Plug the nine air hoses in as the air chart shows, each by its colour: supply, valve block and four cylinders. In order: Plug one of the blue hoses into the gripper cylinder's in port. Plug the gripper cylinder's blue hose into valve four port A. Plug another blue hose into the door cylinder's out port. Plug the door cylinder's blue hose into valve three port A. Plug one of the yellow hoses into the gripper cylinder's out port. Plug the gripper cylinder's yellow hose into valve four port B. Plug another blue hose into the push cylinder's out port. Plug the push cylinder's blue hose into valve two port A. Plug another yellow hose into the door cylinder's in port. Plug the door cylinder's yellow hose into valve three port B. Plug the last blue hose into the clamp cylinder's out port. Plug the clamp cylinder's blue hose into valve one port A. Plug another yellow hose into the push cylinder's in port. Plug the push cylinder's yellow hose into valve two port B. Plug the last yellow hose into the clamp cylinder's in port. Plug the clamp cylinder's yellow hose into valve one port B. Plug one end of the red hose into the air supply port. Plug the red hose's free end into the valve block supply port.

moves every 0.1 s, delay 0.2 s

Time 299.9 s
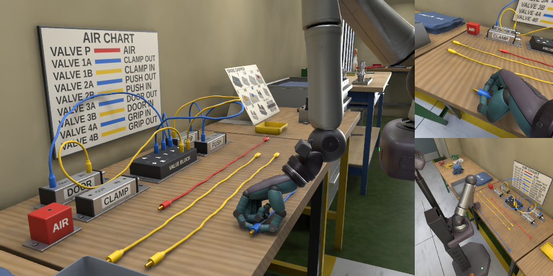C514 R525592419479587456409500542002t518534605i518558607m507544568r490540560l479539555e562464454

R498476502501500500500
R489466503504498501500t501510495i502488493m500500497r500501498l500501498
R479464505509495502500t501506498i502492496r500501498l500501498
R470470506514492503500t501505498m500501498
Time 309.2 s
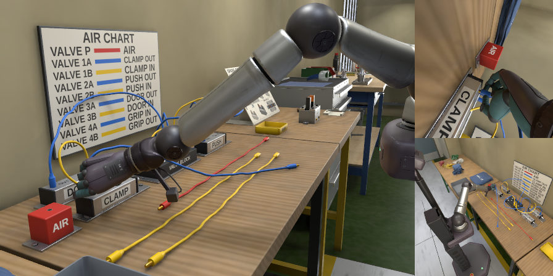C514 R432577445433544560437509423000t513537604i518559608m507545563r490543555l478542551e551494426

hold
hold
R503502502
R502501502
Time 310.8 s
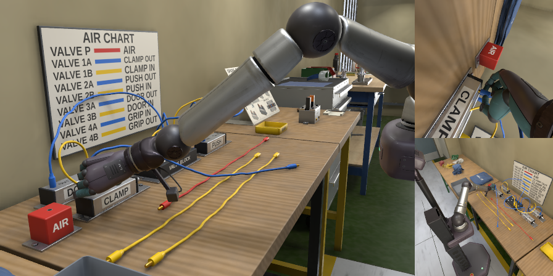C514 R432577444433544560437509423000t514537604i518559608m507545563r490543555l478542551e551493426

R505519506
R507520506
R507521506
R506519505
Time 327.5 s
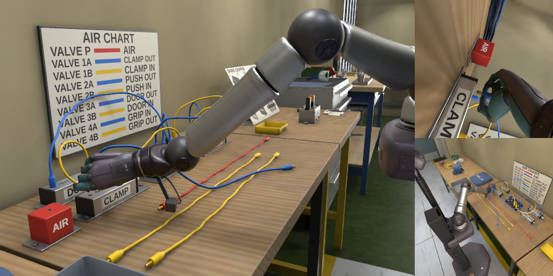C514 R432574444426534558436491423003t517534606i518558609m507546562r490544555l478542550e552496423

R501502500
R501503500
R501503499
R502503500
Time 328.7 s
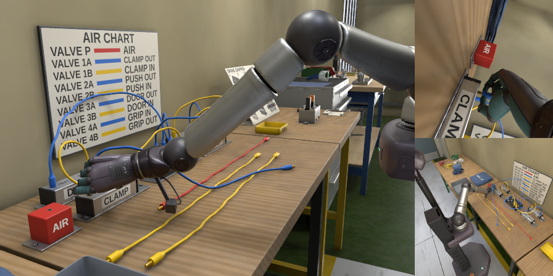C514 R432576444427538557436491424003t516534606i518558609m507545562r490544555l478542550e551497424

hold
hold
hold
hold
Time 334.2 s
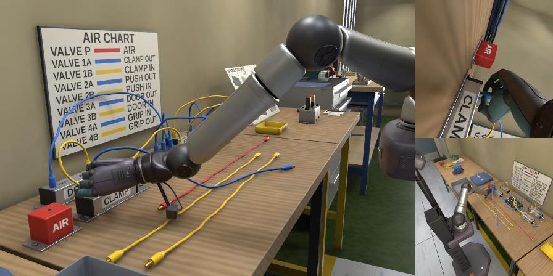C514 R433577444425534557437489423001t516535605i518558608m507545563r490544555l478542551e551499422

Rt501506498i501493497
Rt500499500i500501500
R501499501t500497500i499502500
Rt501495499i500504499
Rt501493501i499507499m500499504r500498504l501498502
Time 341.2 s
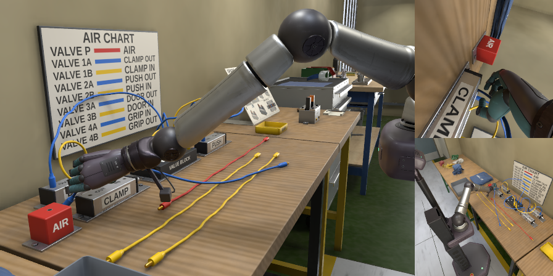C514 R427576448428542556439500421011t517528606i518565608m506543574r490540566l478539560e549496431

Rt500501500
hold
hold
hold
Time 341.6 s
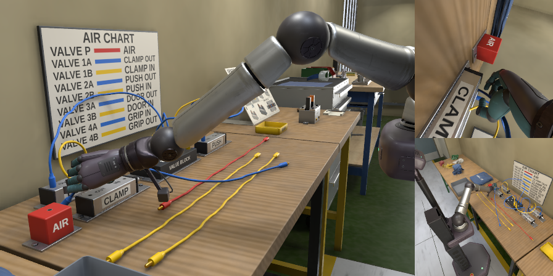C514 R426576448428542556439500421011t517529606i518565608m506543574r490540566l478539560e548496432

hold
Rt501500500
hold
hold
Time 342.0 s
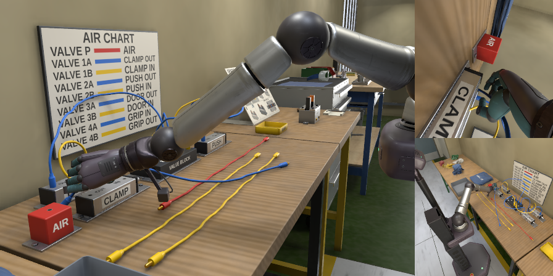C514 R426576448428542556439500421010t517529606i518565608m506543574r490540566l478539560e548496432

hold
hold
R512494498t499497500i500502500
R521490495499501500500t499496500
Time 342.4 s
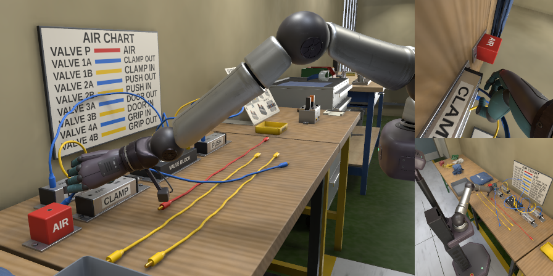C514 R426576448428542556439500421010t518529606i518565608m506543574r490540566l478539560e548496432

R520489494494505500500
R513492497487509501500t499498500
R506495500483513501500
R503496502481514501500
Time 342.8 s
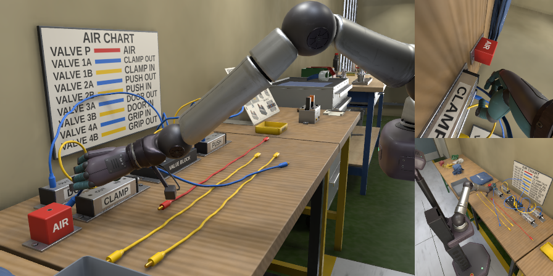C514 R431574447429543556438498422014t517526606i518567608m506543575r490540566l478539560e551491429

R503495502481515501500t500501500
R503495502481515501500
R504495501482515501500
R504495502482514501500
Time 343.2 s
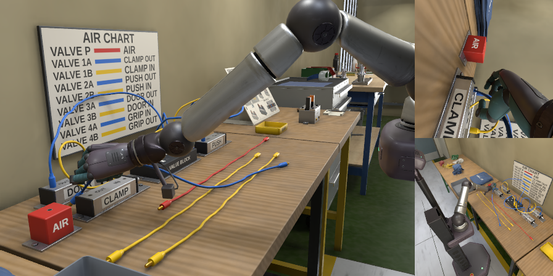C514 R433573447438555556426482435015t517525606i518567608m506543575r490540566l478539560e552490427

R503496502482514501500
R503495503481514501500
R503496502481515501500
R504495503482515501500
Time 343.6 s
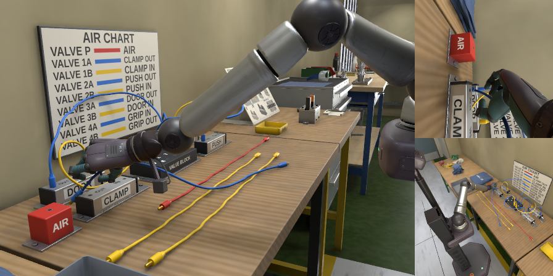C514 R434572447447566552416468455014t517526606i518567608m506543575r490540566l478539560e553490424

R504496502482515501500
R504496504482514501500
R504497504484512501500
R504498504487511501500
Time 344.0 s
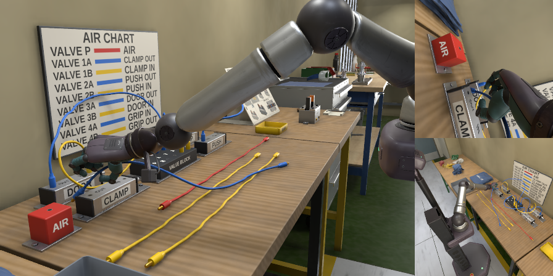C514 R435572448455577545411460479014t517526606i518567608m506543575r490540566l478539560e555491419

R504498503489509501500e506519478
R503497502487510501500e501502497
R504496504485512501500
R505496505482514501500
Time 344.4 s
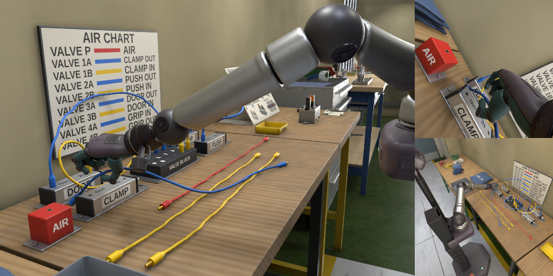C514 R436571448460584535410457501014t517526606i518567608m506543575r490540566l478539560e557496412

R505496505481515501500
R505496504481514501500
R505496504481514501500
R505497505481515501500
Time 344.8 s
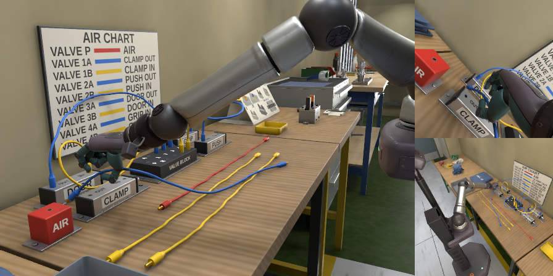C514 R437571449463589525412458522014t517526606i518567608m506543575r490540566l478539560e555489420

R504497505481515501500
R504497505481515501500
R504497504481514501500
R505497504481514501500
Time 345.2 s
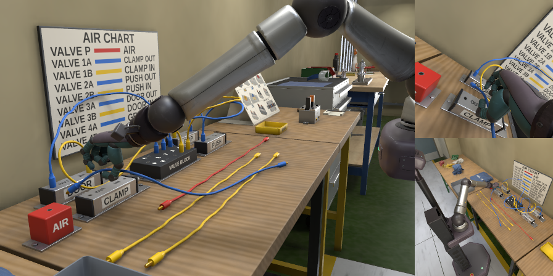C514 R438570450465593510419464546014t517526606i518567608m506543575r490540566l478539560e554483429

R505497504481514501500
R505498504481514501500
R505498504481514501500
R505498504482514501500
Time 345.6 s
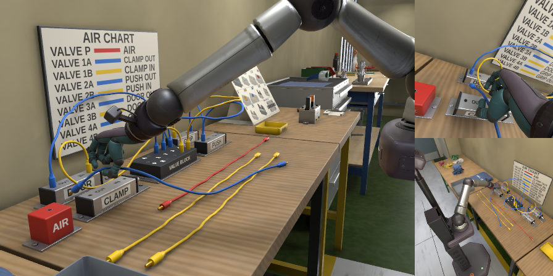C514 R439570450464593495429477567014t517526606i518567608m506543575r490540566l478539560e553480436

R504498504484513500500
R504498503487510500500
R503498503490507500500
R503498502494505501500
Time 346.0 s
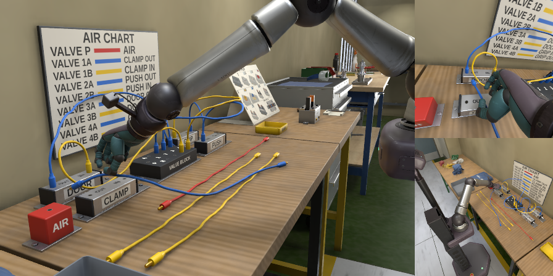C514 R440569451461590481443492581014t517526606i518567608m506543575r490540566l478539560e553478442

hold
R502499500499501500500
hold
hold
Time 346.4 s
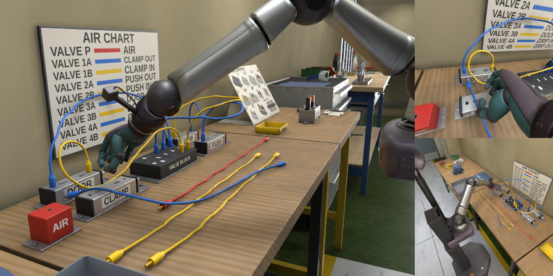C514 R440569452458588476449500586014t517526606i518567608m506543575r490540566l478539560e553477444

R501499500
R499502499500505500500e498508490
R497505497500510501500
R495508493500516501500
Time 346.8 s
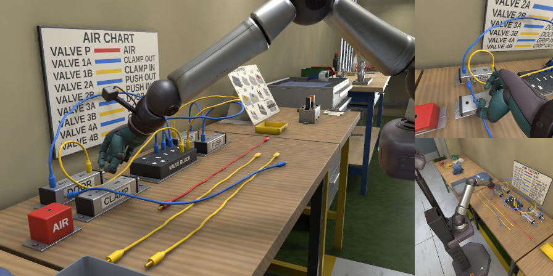C514 R440569451459588475449500586014t517526606i518567608m506543575r490540566l478539560e553477445

R494511492500520501500
R493512493500522500500
R494514494500521500500
R496515495500516500500
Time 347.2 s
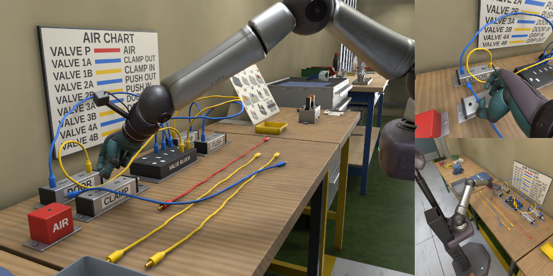C514 R438572450455587482464500593014t517526606i518567608m506543575r490540566l478539560e551484439

R498517496500509500500
R500515498
R501512500
R501506500
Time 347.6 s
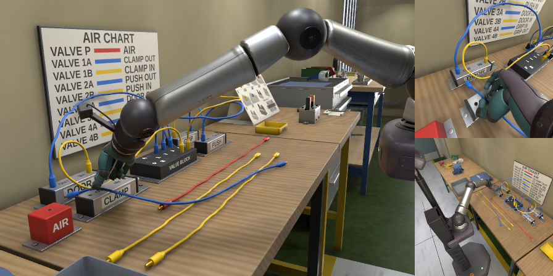C514 R436577448452588492484500599014t517526606i518567608m506543575r490540566l478539560e547495435

hold
hold
hold
R502500501t500505500i500495500
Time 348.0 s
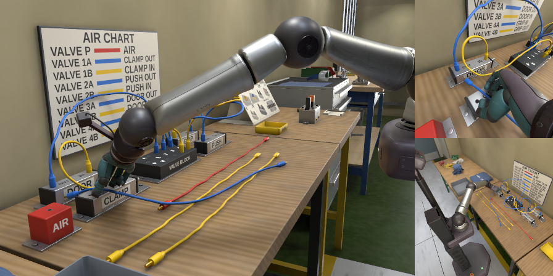C514 R436581448452588492484500599014t517526606i518567608m506543575r490540566l478539560e547498435

hold
Ri500495500
R501500501t500502500i500495500
Ri501495500
Rt500502500i501495500
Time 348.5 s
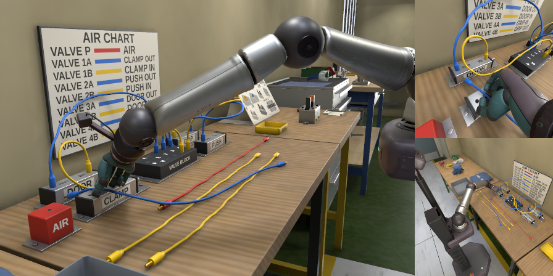C514 R436581448452588492484500599008t517530606i518563608m506543574r490540566l478539560e547498435

Rt500503500i501495500
Rt500504500i500495500
Ri500495500
R502498500t500503500i500494499
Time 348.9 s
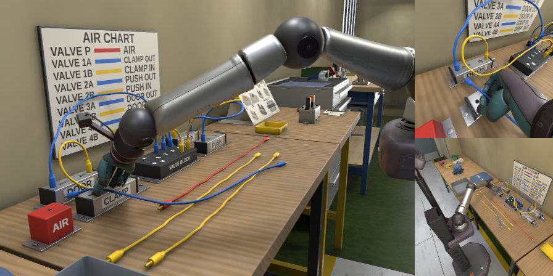C514 R436581448452588492484500599002t518533606i519557608m506543574r490540566l478539560e547499435

R503492499t500504500i501494499
R504483498i501494498
R506471497t500504499i501494497e507481495
R509465496t501504497m500500499
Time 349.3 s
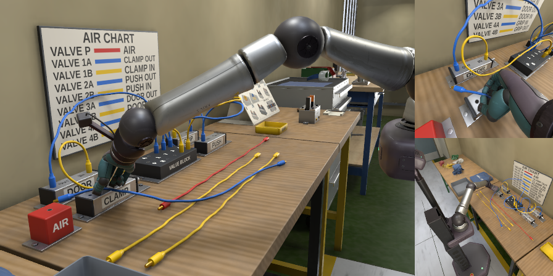C514 R436580448452588492484500599000t517535607i519553609m506543574r490540566l478539560e547497435

R512468492500495501500t502511494i503488492m500500497r500500497l501500498
R515477488500489500500t503517490i504483488
R516488486500483500500t502518489i504483487m500500497r500500497l501500497
R516495485500480500500m500500497r500500497
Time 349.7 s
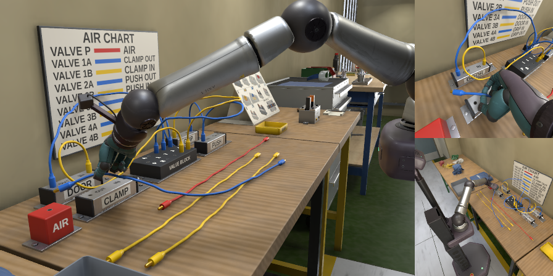C514 R439569446452587491481500598000t517536607i519552609m506543572r490540565l479539558e552486433

R516499484500478500500m500500497r500500497l500500498
R516501484500478500500m500500497r500500497l500500498
R516501484500478500500m500500497r500500497l500500498
R516502484500478500500m500500497l500501498
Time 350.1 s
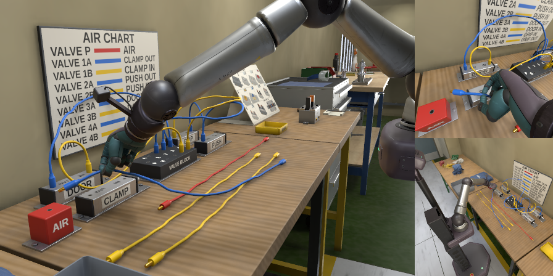C514 R443568440455587481461500592000t517536606i519552608m506543569r490540561l479539556e555478434

R515501484500477500500m500500497r500501497l500501498
R515502485500478500500l500501498
R515503485500478500500m500501498l500501498
R515505484499478500500r500501499
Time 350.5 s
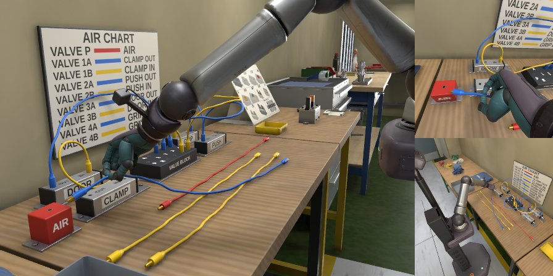C514 R449569433463588469435500576000t518536606i519552608m506543565r490540558l478541553e559471437

R515511485499482500500m500501499l500501499
R514519486499486500500m500501499r499502499
R512529487500492500500
R510537490
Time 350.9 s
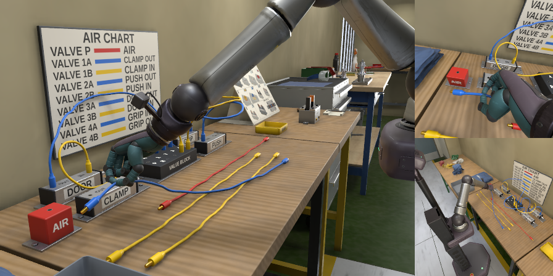C514 R454572428472587460419500558000t518536606i519552608m506545563r490541556l478542551e559470439

R507537492e496532455
R505532495e497531463
R504524497500500501500e498524474
R503516498e499518482
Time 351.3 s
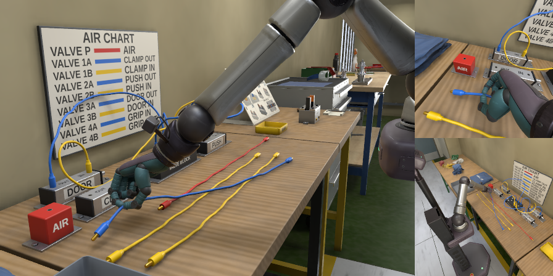C514 R457583424474588459416500554000t518536606i519552608m506545563r490543556l478542551e558477428

R503509499e499511489
hold
R501500500
hold
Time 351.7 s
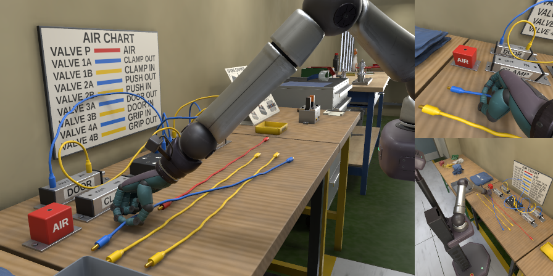C514 R458590423474587459416500554000t518536606i519552608m506545563r490543556l478542551e558484421

hold
hold
hold
Rt502517490
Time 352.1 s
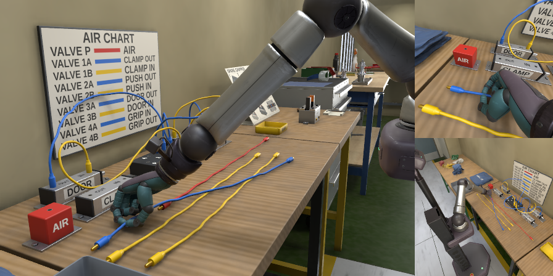C514 R458590423474587459416500554000t518536606i519552608m506545563r490543556l478542551e558484420

Rt501511493i502491492m500500502r500500502l500499501
Rt500500498i500505497m500498507r500498506l501499503
Rt499491500i498514499m500497509l501498507
Rt499488502i497515501m500499508r500499507l501498506
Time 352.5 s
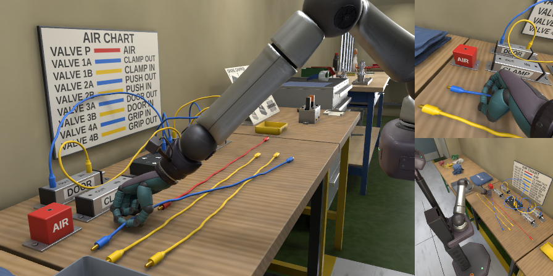C514 R458590423474587459416500554000t518536606i519553608m506545564r490542557l478541552e558484420

Ri498512501
Rt500497500i499504500r500500502l500500502
Rm500501502r500500502
Ri500499500m500500501l500500501
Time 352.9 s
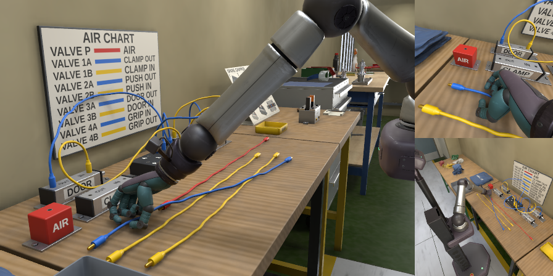C514 R458590423474587459416500554015t517526607i517569608m506543573r490541565l479539558e558484420

hold
hold
hold
R501497500
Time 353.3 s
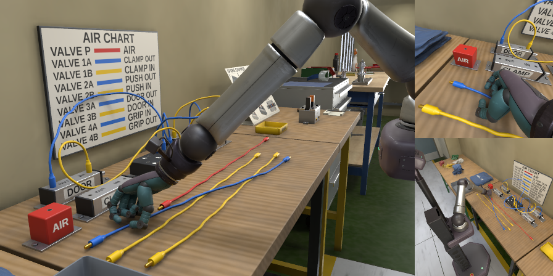C514 R458590423474587459416500554015t517526606i517568608m506543574r490540566l478539559e558484420

R500490497
R498481492
R495475483500497500500
R492475477500494500500
R492479478500493500500
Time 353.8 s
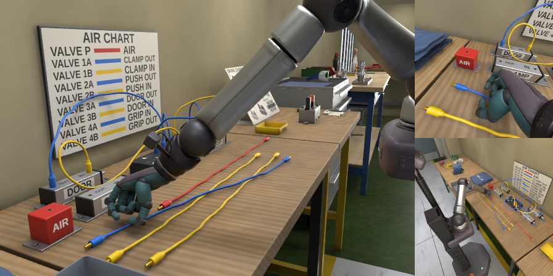C514 R457587421474587459416500554015t517526606i517568608m506543574r490540566l478539559e558482422

R493485482500494500500
R497490489
hold
R501498499
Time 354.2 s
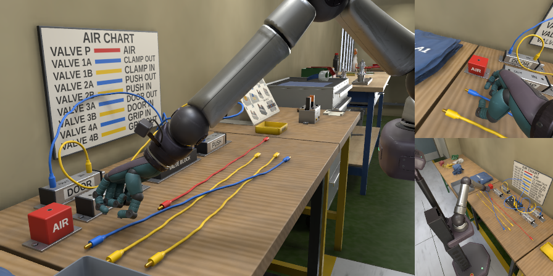C514 R454580414477588458412500547015t517526606i517568608m506543574r490540566l478539559e556477433

hold
hold
R497504497500501500500
R493510493500503500500
R488517490499504500500
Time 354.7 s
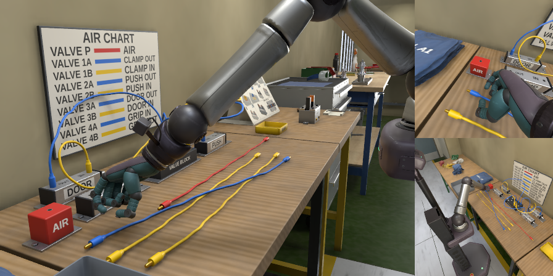C514 R454580413477588457412500547015t517526606i517568608m506543574r490540566l478539559e556476435

R486520488499505500500
R488521490500504500500
R492520494500503501500
R497517497
